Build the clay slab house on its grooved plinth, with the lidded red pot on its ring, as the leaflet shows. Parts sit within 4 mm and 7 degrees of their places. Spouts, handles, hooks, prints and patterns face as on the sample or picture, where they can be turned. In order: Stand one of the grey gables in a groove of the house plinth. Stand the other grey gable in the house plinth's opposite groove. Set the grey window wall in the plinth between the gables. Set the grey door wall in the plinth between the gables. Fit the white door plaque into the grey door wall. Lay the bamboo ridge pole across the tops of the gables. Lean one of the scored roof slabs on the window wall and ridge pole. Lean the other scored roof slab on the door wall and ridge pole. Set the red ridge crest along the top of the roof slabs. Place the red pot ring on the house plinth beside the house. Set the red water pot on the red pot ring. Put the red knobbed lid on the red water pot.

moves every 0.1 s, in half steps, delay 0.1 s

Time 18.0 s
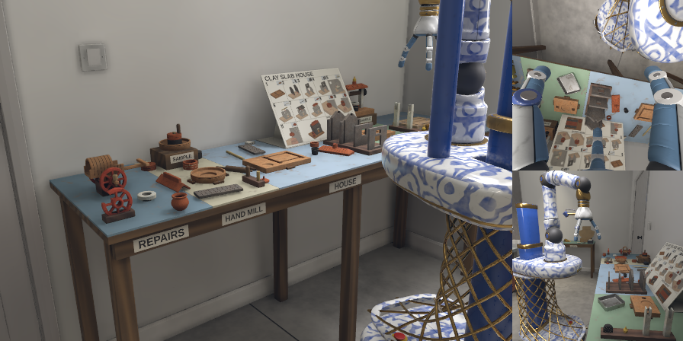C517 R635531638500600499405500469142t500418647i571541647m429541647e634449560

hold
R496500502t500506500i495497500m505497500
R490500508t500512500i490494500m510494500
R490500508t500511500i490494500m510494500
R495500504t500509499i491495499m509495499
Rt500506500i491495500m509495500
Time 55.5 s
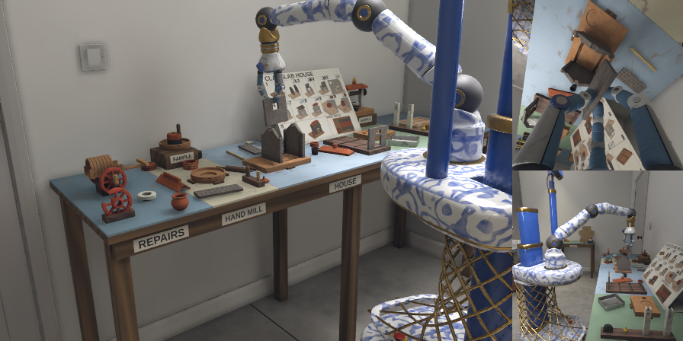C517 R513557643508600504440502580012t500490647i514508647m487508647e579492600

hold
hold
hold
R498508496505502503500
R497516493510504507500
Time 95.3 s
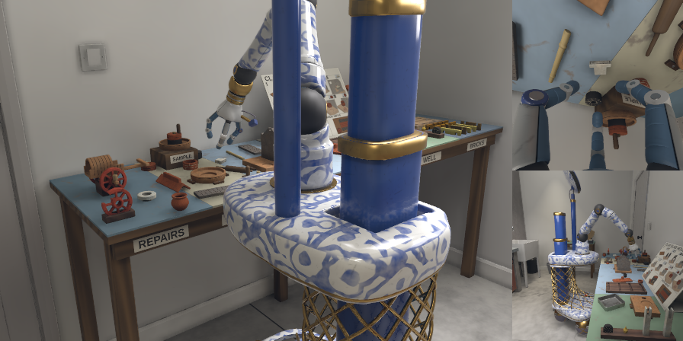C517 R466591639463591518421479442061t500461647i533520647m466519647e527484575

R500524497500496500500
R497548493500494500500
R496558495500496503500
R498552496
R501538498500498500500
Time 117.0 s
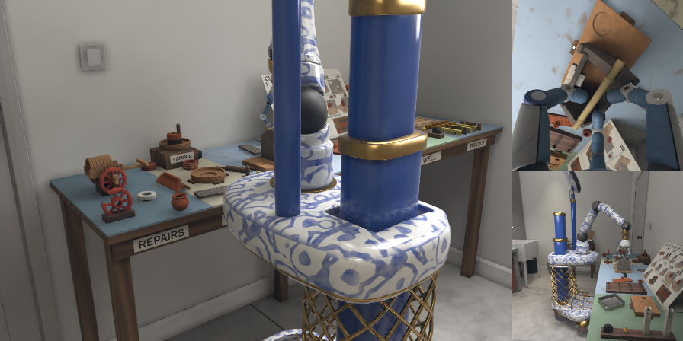C517 R518580635502600499440501580030t500476633i520511632m480512632e524476566

R501472498
R500484500
R500494500
hold
hold
Ri500500501m499500501
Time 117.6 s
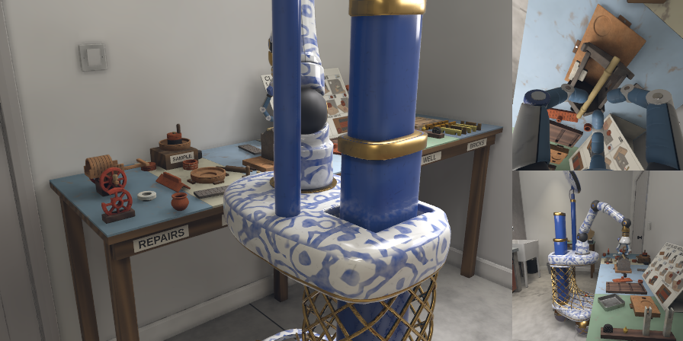C517 R518575635502600499440502580030t500476633i520511632m480512632e524475564

Rt500493506i506504506m493503506
Rt500480512i521513514m478512514
Rt500459515i536521515m464521515
Rt500455508i542524507m458524507
Rt500465501i528516501m472516501
Rt500481497i516509497m484510497
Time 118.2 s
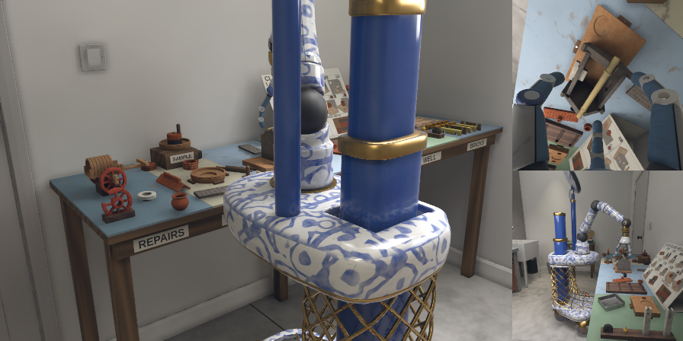C517 R518575635502600499440502580123t500431649i561535649m439535649e524475564

Rt500492498
Rm497502499
hold
hold
R495486507500492500500t500509500i496497500m505497500
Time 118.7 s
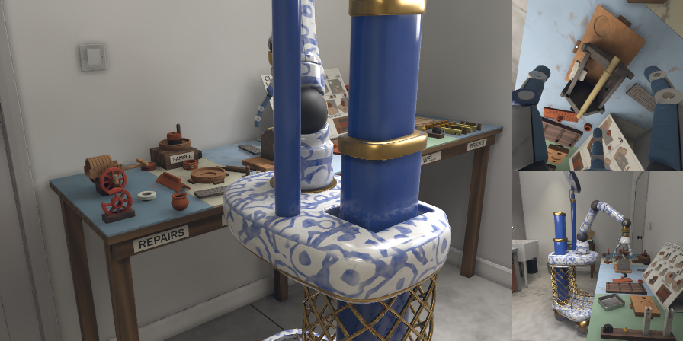C517 R518575635502600499440502580142t500418646i570541647m429541646e524475564

R488476514500484500500t500513500i491495500m510494500e508502503
R481480523500474500500t500512500i490494500m510494500
R478488531499466502500t500508500i490495500m510494500
R474494533499462502500t500506500i490495500m510494500
R475496532500462500500t500505500i490494500m510494500
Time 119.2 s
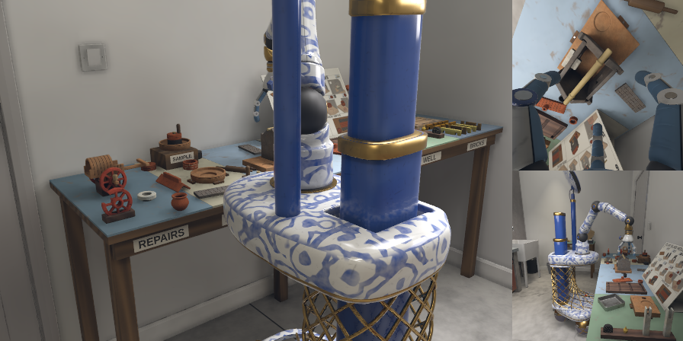C517 R514571641501600499425502566117t500433647i558533647m443533647e525476566

R474498530500462500500t500505500i490494500m510494500
R473498532500462500500t500506500i490494500m510494500
R474500533502462501500t500507500i492495500m504498500
R475504532502464501500t500508500i496498500m504498500
R475510532500462500500t500509500i497498500m503498500
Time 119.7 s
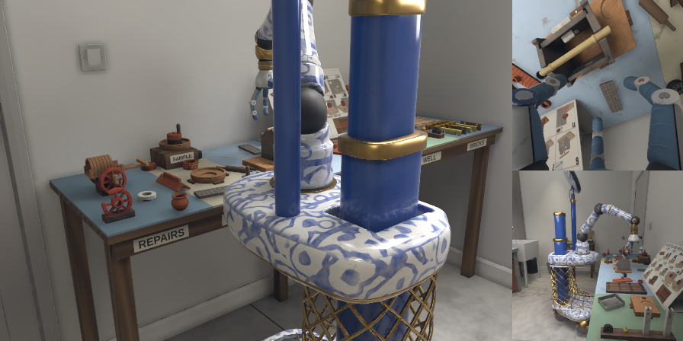C517 R507571649501600499407501536090t500443647i544525647m455526647e524482574

R474516533500462500500t500498500m502499500
R474522533502462501500t500503500i489494499m510494499
R474526533502464501500t500502500i499500500m501499500
R474532533500464500500t500504500
R474536533500462500500t500504500
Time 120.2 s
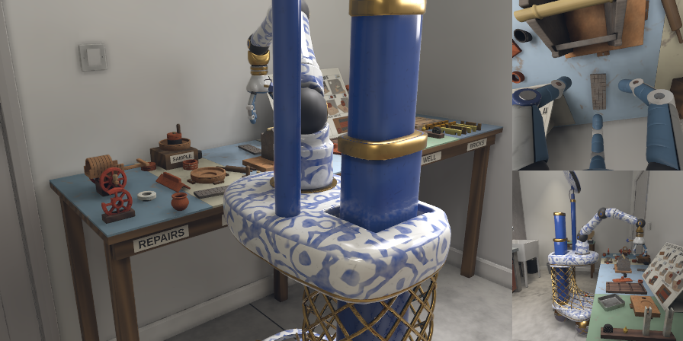C517 R500576658501600499400501502077t500449647i538522647m461522646e522491582

R475536532502462501500
R475534532502462501500t500502500i501500500
R474534533502462501500
R475536532500464500500
R479530527500470500500
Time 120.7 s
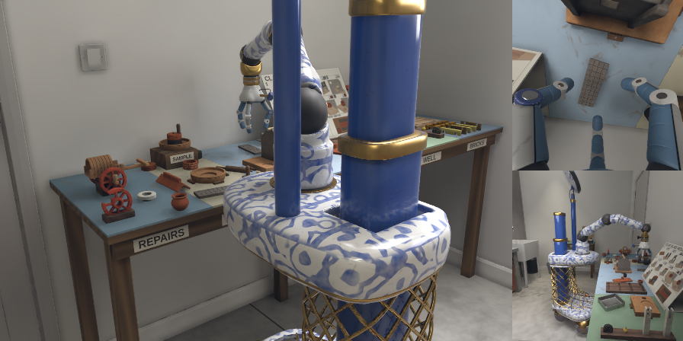C517 R493586666501600499406500467079t500452647i541524647m459524647e519504591

R482524522502476501500
R490520515502484501500
R494516508502490501500
R497510505
R499508502500498500500
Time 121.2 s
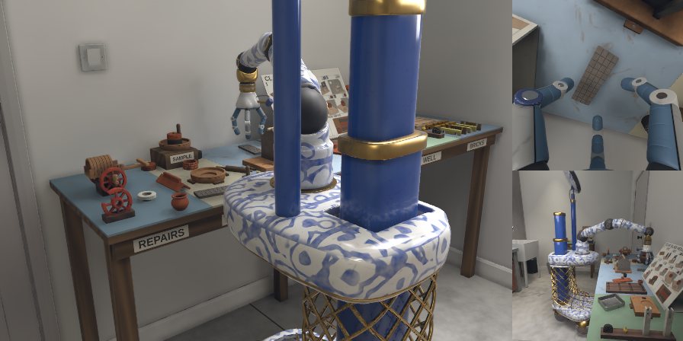C517 R490591670500600499413500451079t500452647i541524647m459524647e516514596

hold
hold
hold
R500522500
R500546500501498498500
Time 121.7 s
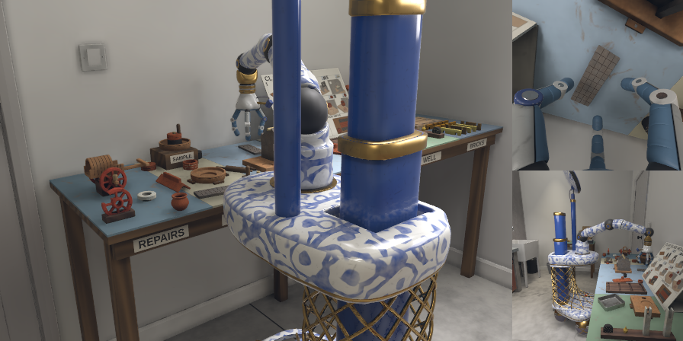C517 R490592671500600499413500451079t500452647i541524647m459524647e516514596

R500556500
R499550502
R499536502
R500524500
R500514500
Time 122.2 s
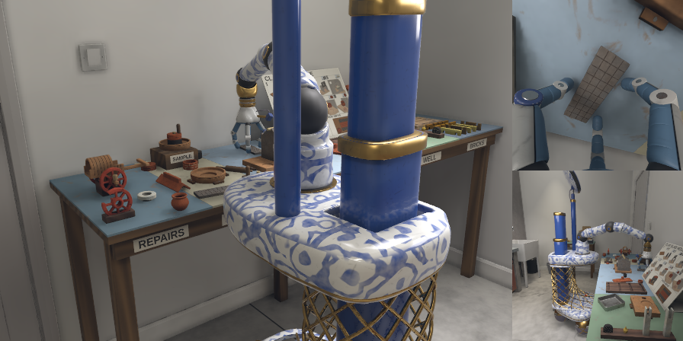C517 R490605671501600499413500450079t500452647i541524647m459524647e515519598

R500508500
hold
hold
Rt500512500i488493500m512494500
hold
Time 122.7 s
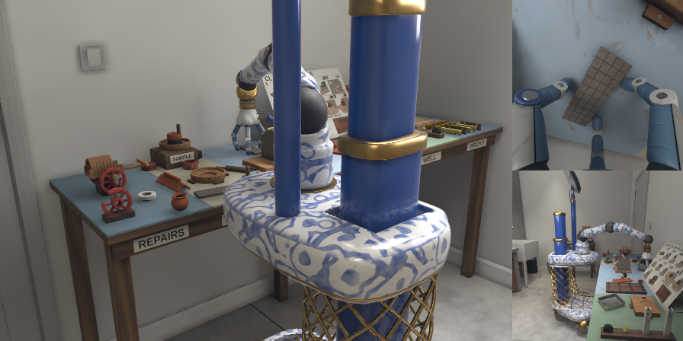C517 R490606671501600499413500450078t500453647i541523647m459524647e515520598

Ri491495500m509495500
Rt500506499i501500500m498500500
Rt500509498i504500500m494500500
Rt500512498i506500501m492500501
hold
hold
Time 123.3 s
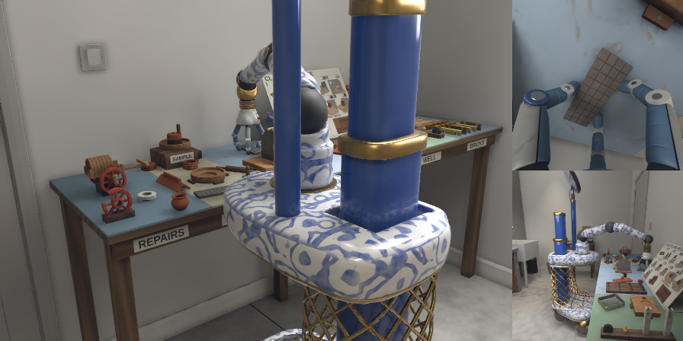C517 R490606671501600499413500450063t500463647i535521647m464521647e515520598

Rt500500499
Rm496498501
Rt500501498i504497500
Rt500504498i503498500
Rt500506498i502499500m497499500
R500498500t500508499i501499500
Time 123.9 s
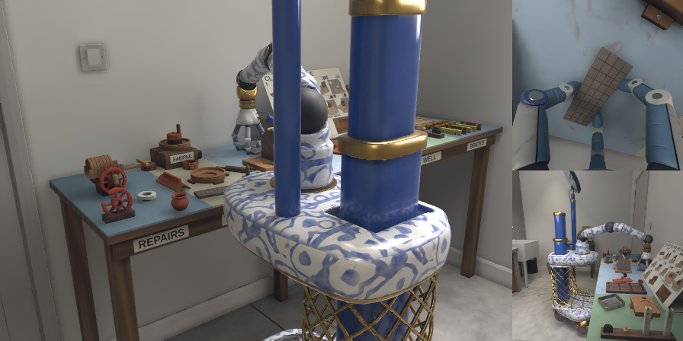C517 R489606671501600499413500450065t500462646i537521648m463521648e515520598

R500476500
R501448498t500502501
R500422493497508498500t500502501m498498500
R500414486493516495500
R500432476491524491500t500505500m499498500
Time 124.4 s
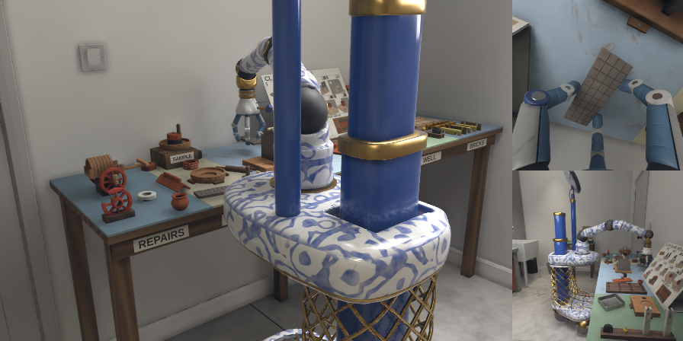C517 R490594670502600498411501454066t500463647i537522648m462522648e515516596

R502458470488530489500t500506499
R501476467486534488500t500507498
R499480467488536486500
R501480467489534485500
R501480467489534485500
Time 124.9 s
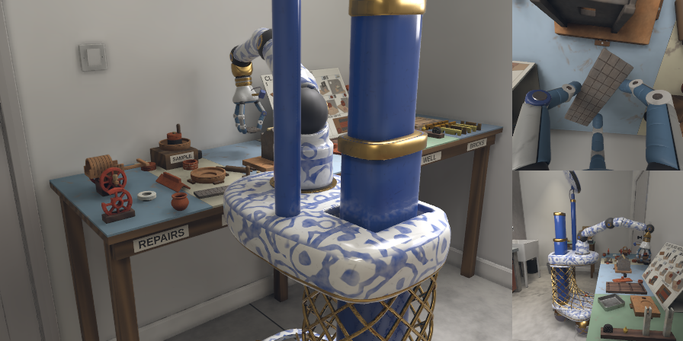C517 R490584662510599487402508481066t500464647i537523648m462522648e511512594

R501482467490534483500
R500482468490534483500
R499486470492530484500
R501488474493526485500
R502490480494520488500
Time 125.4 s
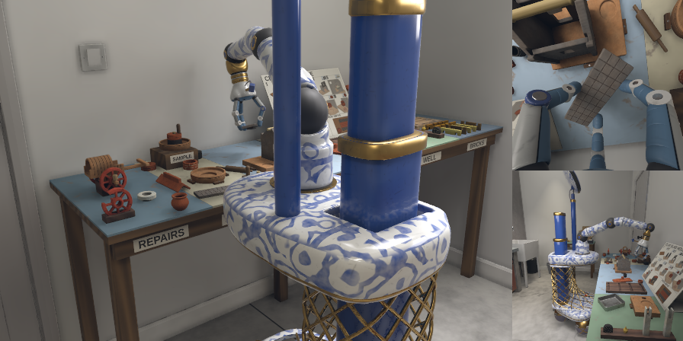C517 R491580653519595475403522509066t500464647i537523648m462522648e507511593

R500494486496512492500
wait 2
R500498500
hold
B500499500
B500491500
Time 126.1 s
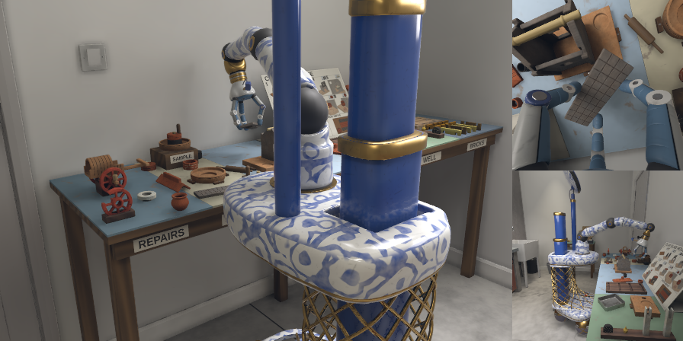C517 R491579651522593472405527516066t500464647i537523648m462522648e506511593

B501478499
B502465498
B502458498
B502457498
B502464498
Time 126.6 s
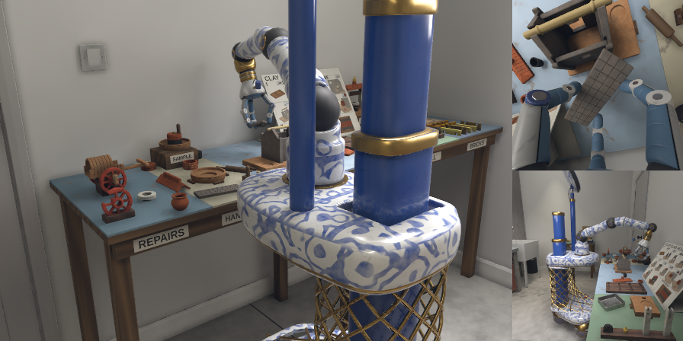C517 R501579659522593472405527516066t500464647i537523648m462522648e516511601

B501478499
hold
hold
hold
hold
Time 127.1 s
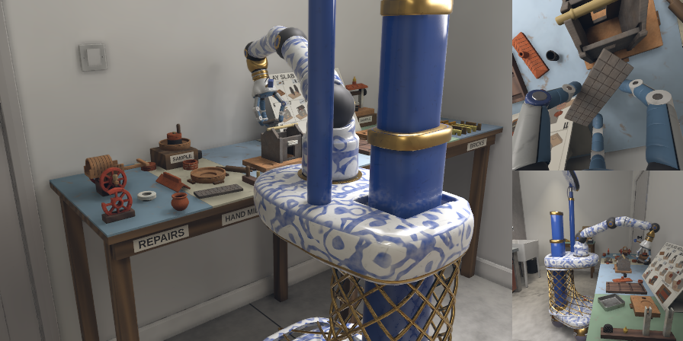C517 R510579665521593472405527516066t500464647i537523648m462522648e524511607

hold
hold
R500498493498508496500
R500496486497516490500
R499494477496522485500
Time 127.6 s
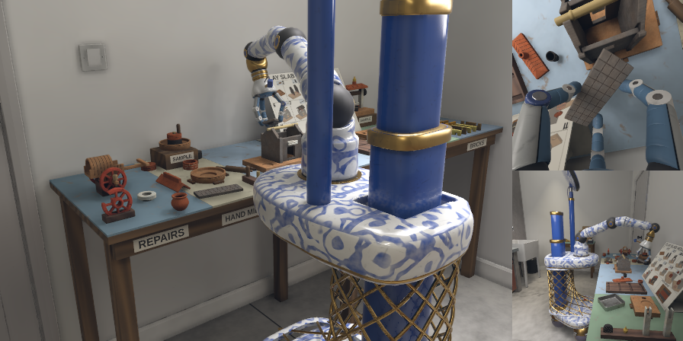C517 R510579665522593471406528518066t500464647i537523648m462522648e524511607

R501492471495526482500
R502492470495528479500
R502492470495528479500
R499492470496528478500
R500492468496528478500
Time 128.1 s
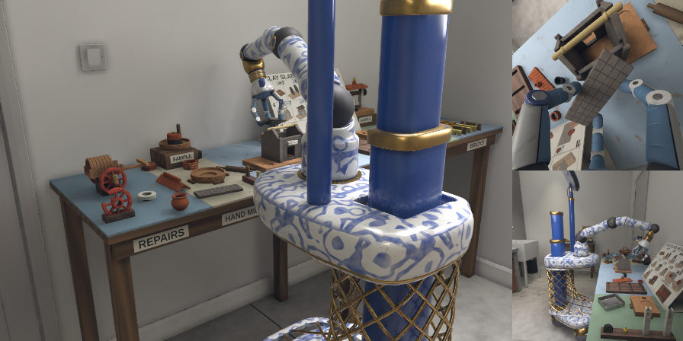C517 R510577658529588462418543538066t500464647i537523648m462523648e521511606

R500492468497528476500
R501492471497528476500
R501492471497526476500
R501494471497524476500
R500498476497520480500
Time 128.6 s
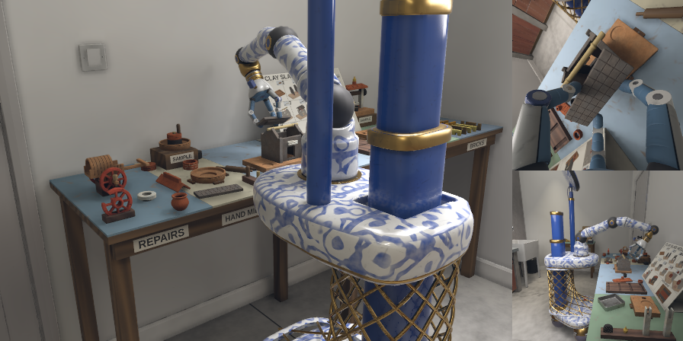C517 R511575650536580452441559555066t500465647i537523648m462523648e517510605

R503502482498514486500
R504508488
R504512488500502497500
R503512492
R503508495
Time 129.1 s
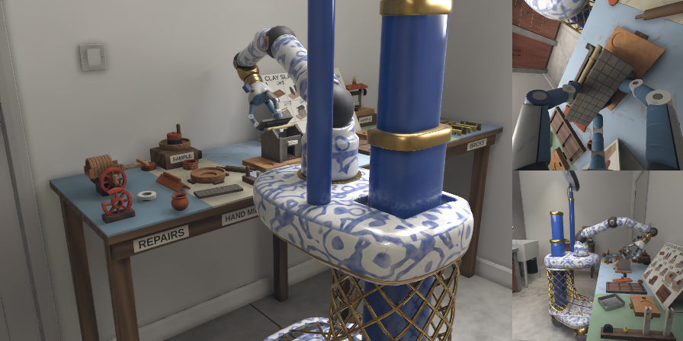C517 R512576645539575448454566560066t500465647i537523648m462523648e516510604

hold
hold
hold
R506500495502500501500
R510502490
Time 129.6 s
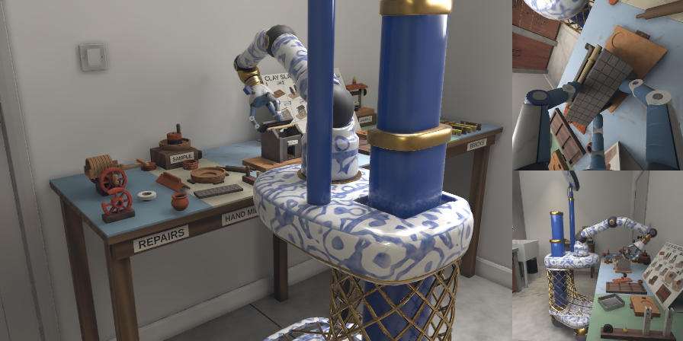C517 R512578644539575447454566560066t500465647i537523648m462523648e516509604

R508504489502500501500
R505506493
R502506497
R500504500
R499502502
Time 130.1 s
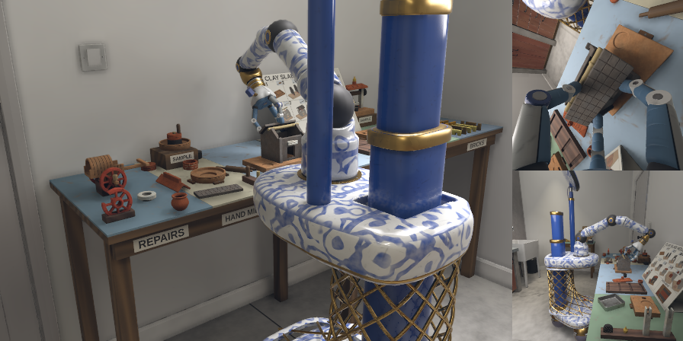C517 R514579642539576448454565561066t500465647i537523648m462523648e517506603

hold
hold
Rt500489500i504503500m496503500
Rt500481500i507504500m493504500
Rt500480500i510506500m490506500
Rt500487499i510505500m490505500
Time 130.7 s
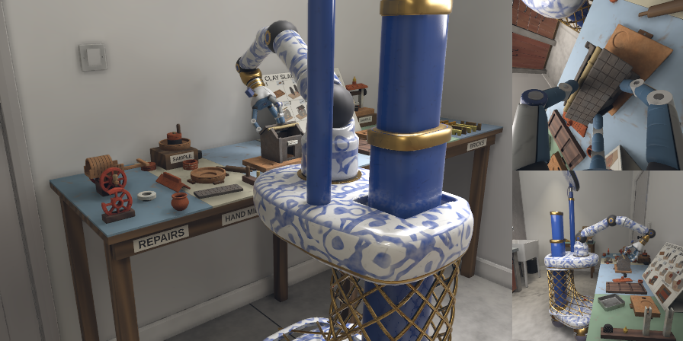C517 R514579642539576448454565561076t500455647i539525648m460524648e517506603

Rt500498499i506503499m495502499
Rt500503500i501499500m499499500
Rt500504500i497495500m503495500
Ri492492500m506492500
R501500498i489490499m509490499
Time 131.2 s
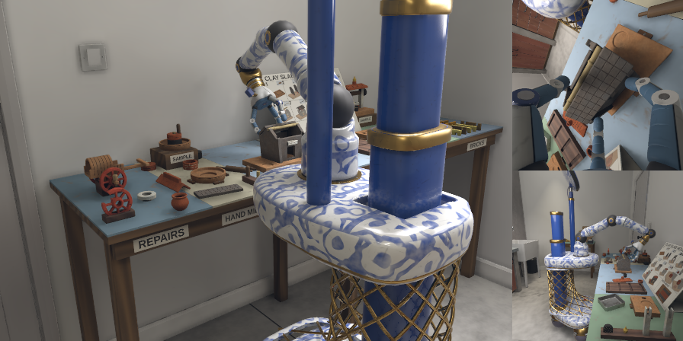C517 R514579642539576448454565561089t500446647i544528648m455527648e517506603

Rt500501500i495497500m506495500
Ri499501500m503501500
Ri503506501m499506501
Ri506508501m495509501
R499502502i508508501m492510500
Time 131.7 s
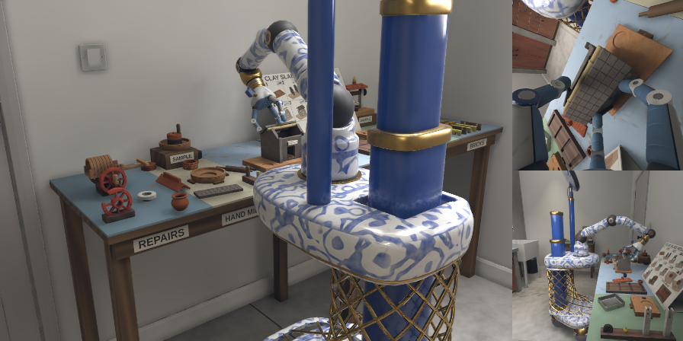C517 R514580642539576448454565561077t500448647i537524648m462523648e517506603

R497504505i505503500m496502500
R497506505i500497499m500497499
R498504503i498495499m502495499
R499502502t500501500
Ri500498499m500498499
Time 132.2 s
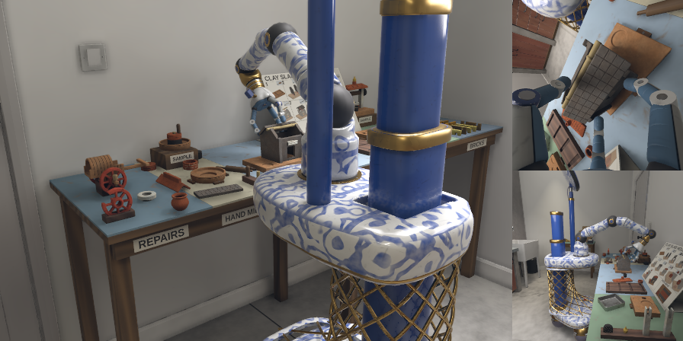C517 R513580643539576448454565561085t500448647i542527648m458526648e517508604

Rt500501500
hold
Rt500510500i491494500m509494500
Ri490494501m510494501
Ri490494501m510494501
Ri490494500m510494500
Rt500503500i489494499m510494499
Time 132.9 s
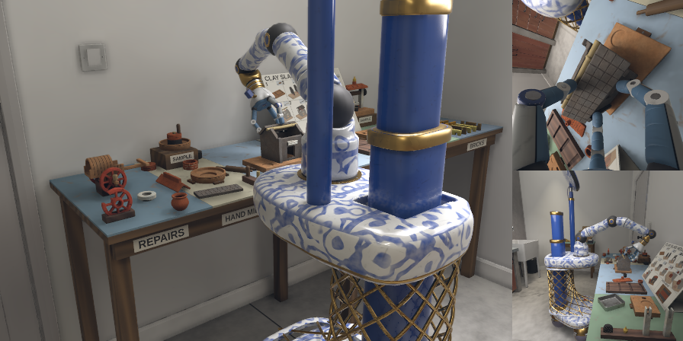C517 R513581643539576448454565561064t500457647i533519648m467519648e517508604

Rt500504500i490494499m509495499
Rt500506499i489493498m511494498
Rt500507499i489491497m510493498
Rt500508499i489489496m510492498
Rt500509498i489487494m510491496
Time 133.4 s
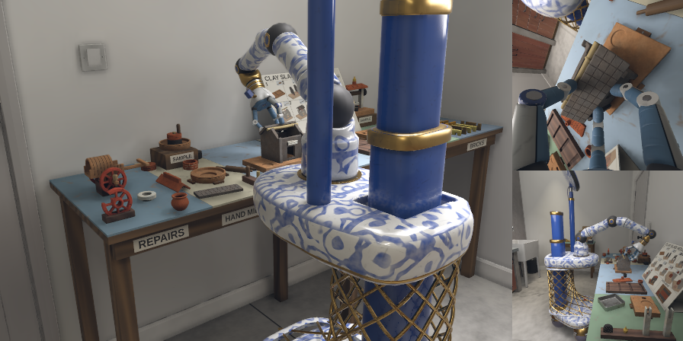C517 R513581643539576448454565561049t500457647i524516648m477515647e517508604

Rt500511497i489486494m511490495
Rt500513497i489486494m510489494
hold
Rt500487500i502502499m496503500
Rt500476498i503503498m492505500
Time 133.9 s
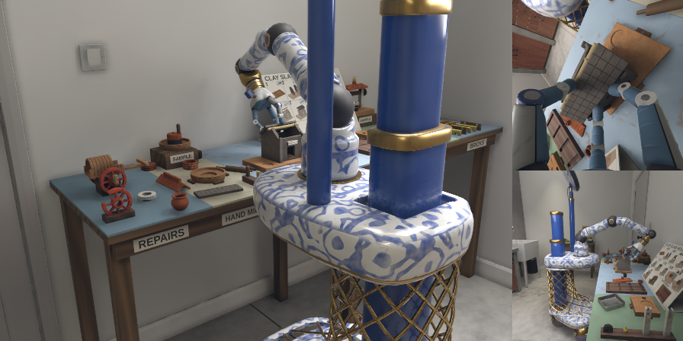C517 R513581643539576448454565561047t500455647i524513647m480512647e517508604

Rt500477498i504505498m491506501
Rt500487498i504504498
Rt500502501i502502500m497501501
Rt500508501i500498501m503498500
Ri498496502m504497500
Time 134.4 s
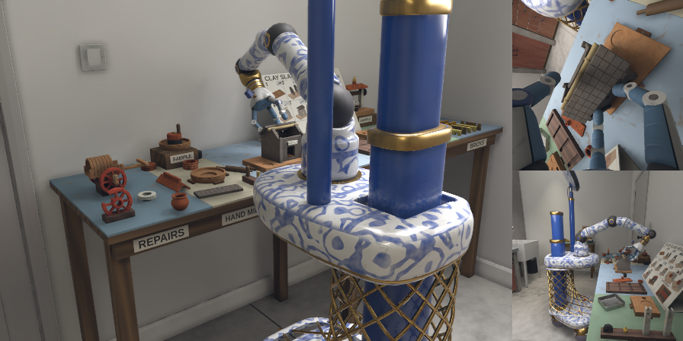C517 R513581643539576448454565561071t500435646i527518645m471518647e517508604

Rt500504501i497495502m504497500
Ri495493501m506496499
Rt500501500i494493500m508495498
Ri494494500m508494498
Ri495497499m506496498
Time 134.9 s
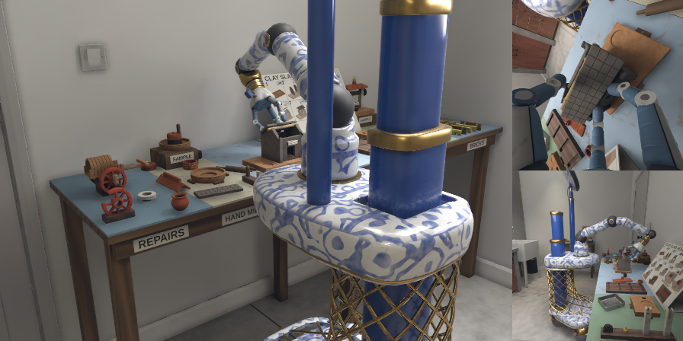C517 R513581643539576448454565561057t500441647i523511648m479513647e517508604

Ri498502498m502498499
Ri504507498m496501499
Rm491504500
R498500503i507505499m489506501
R497504505i508503500m487507502
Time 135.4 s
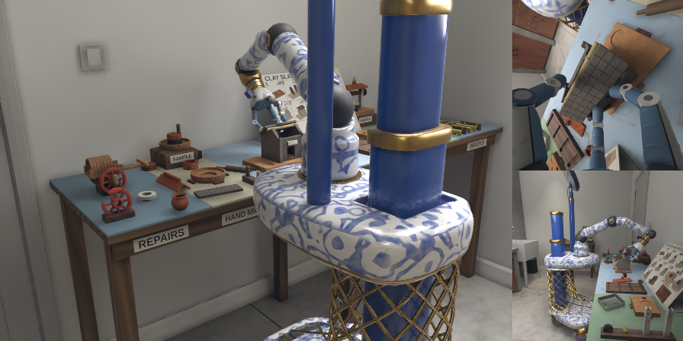C517 R513581643539576448454565561060t500441646i523516646m477514646e517508604

R497506505i505500501m491505503
R497506505i500498501m501499501
R497504505t500501500i496497501m507496499
R497504505
R498504503m505497499
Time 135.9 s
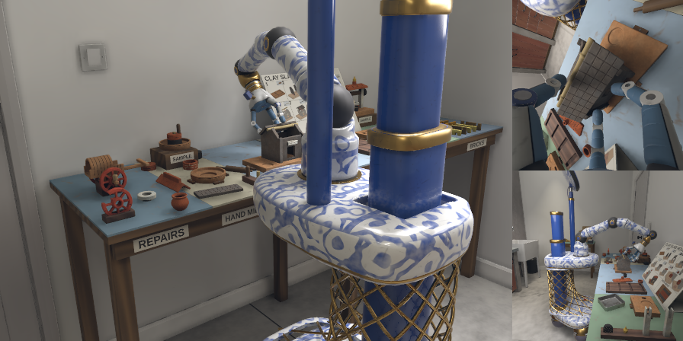C517 R512582645539576448454565561065t500441646i527515647m472516647e516511605

R498504503
hold
hold
hold
R494484508
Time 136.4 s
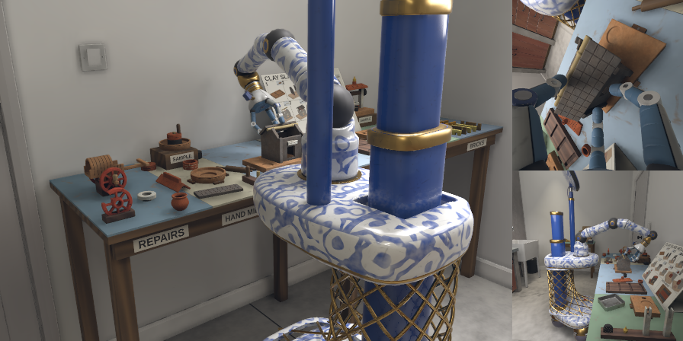C517 R512583645539576448454565561061t500442646i525514647m475514647e516512605

R484470513
R468466497506502502500
R455470471513504506500
R443470442519504511500
R434474427522504513500
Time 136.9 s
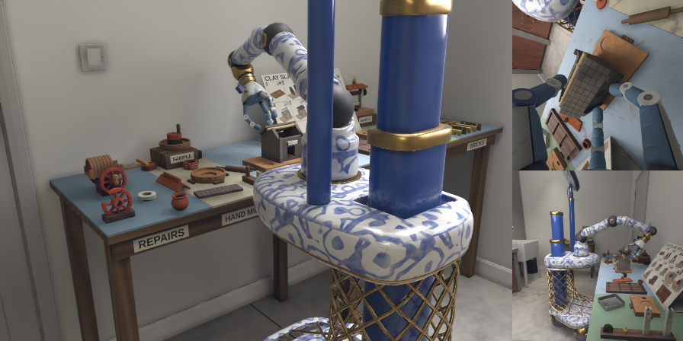C517 R504576643536580452453559565061t500442646i525514647m476514647e514508602

R430480416525506513500
R430488412525508513500
R435500408524508515500
R440514404525508517500
R448526400525506517500
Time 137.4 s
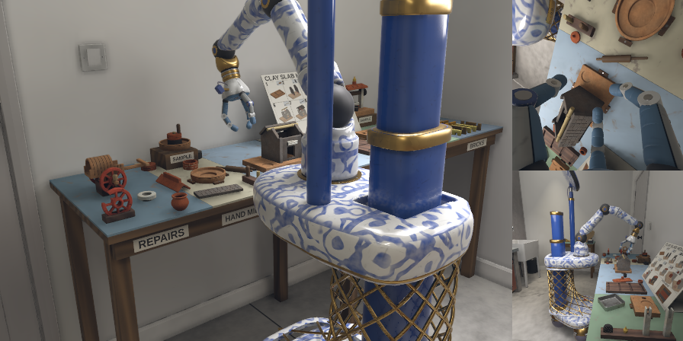C517 R486574620523593471451537579061t500442646i525514647m476514647e515482581

R457534398523506516500
R464538399521508515500
R468538396521508515500
R473534403520506514500
R479530415517504514500
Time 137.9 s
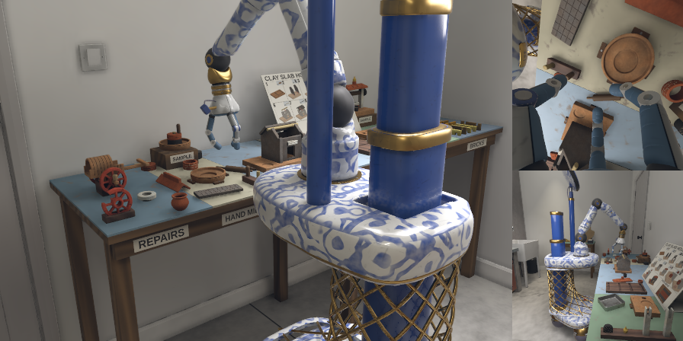C517 R476584594508599491453512587061t500442646i525514647m476514647e518470561

R486522436512504511500
R493512458507502507500
R495506479
hold
R500500500500500500500
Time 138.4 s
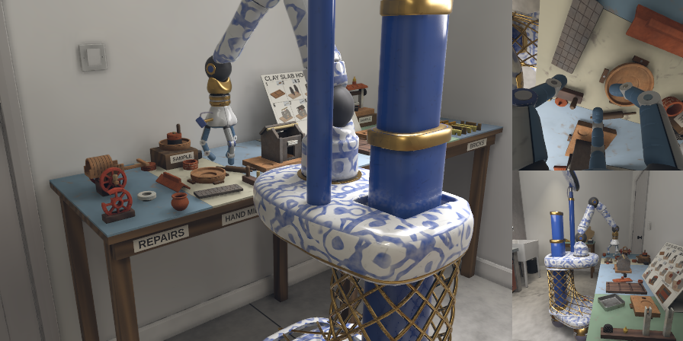C517 R473588581501600499454501589060t500442646i525514647m476514647e520466552

hold
hold
hold
B496505500
B489513500
B482521500
